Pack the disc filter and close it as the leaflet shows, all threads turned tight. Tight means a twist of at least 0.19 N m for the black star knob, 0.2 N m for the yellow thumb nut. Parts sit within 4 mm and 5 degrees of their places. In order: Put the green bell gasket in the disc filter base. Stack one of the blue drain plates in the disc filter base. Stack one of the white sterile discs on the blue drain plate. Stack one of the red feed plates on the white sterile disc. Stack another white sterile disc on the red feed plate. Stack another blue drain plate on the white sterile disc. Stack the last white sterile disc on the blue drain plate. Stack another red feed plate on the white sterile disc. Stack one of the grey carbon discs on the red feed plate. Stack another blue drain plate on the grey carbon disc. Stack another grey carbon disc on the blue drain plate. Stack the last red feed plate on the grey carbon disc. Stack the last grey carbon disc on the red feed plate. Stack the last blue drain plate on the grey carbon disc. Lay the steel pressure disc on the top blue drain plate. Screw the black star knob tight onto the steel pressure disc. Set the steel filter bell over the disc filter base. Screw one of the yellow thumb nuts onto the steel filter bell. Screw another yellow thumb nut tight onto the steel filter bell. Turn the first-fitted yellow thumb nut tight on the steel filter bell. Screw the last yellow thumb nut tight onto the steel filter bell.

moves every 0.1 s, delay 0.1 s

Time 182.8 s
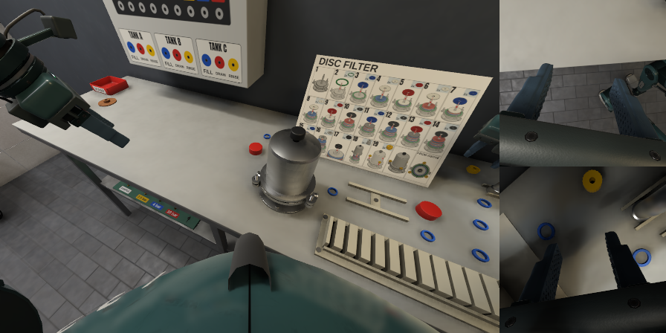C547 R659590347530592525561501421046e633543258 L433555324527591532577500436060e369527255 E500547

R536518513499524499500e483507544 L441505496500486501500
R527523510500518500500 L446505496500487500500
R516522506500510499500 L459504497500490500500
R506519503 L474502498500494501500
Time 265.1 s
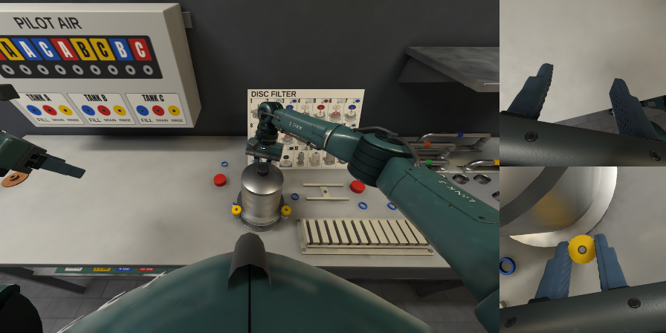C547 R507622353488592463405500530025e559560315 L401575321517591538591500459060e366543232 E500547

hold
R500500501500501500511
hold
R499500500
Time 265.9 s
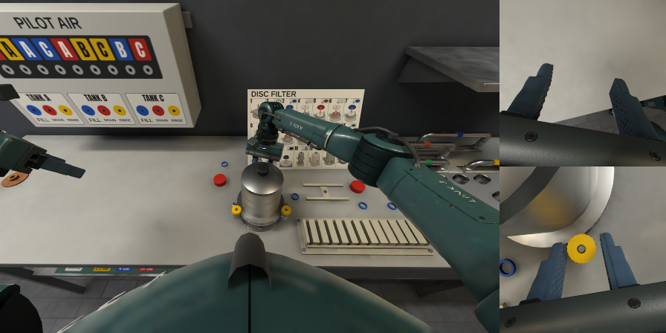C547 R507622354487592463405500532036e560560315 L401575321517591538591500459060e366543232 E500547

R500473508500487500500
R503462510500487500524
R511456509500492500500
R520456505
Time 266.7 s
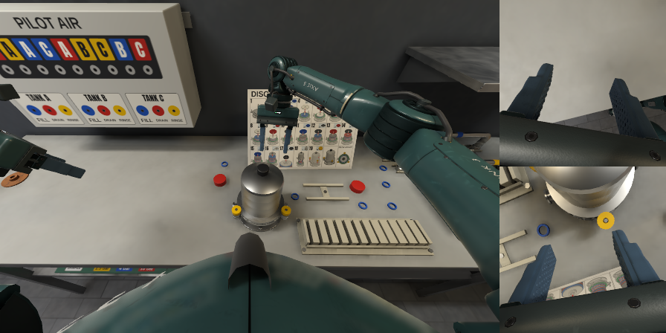C547 R516595358495592462401500513060e564545318 L401575321517591538591500459060e366543232 E500547

R523474499e519472496
R515483500
R507492500
hold
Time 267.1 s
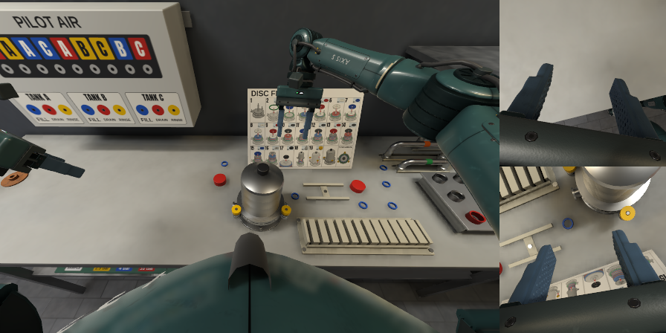C547 R529581359495592461401500513060e573534317 L401575321517591538591500459060e366543233 E500547

hold
hold
hold
hold
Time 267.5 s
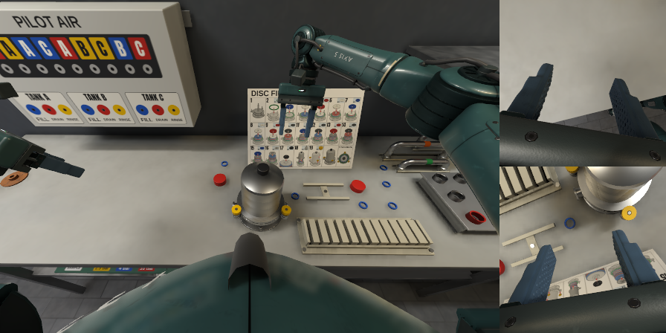C547 R529580358495592461401500513060e573534316 L401575321517591538591500459060e366543233 E500547

hold
hold
hold
hold
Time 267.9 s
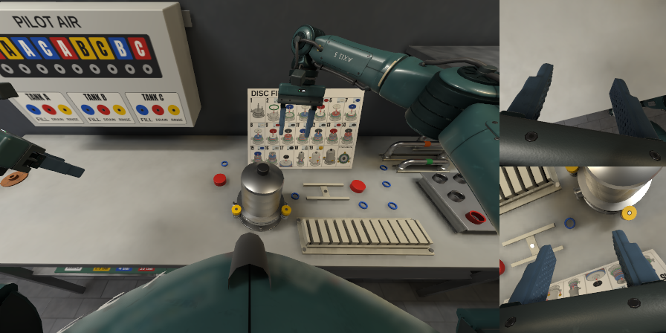C547 R529580358495592461401500513060e573534316 L401575321517591538591500459060e366543233 E500547

done
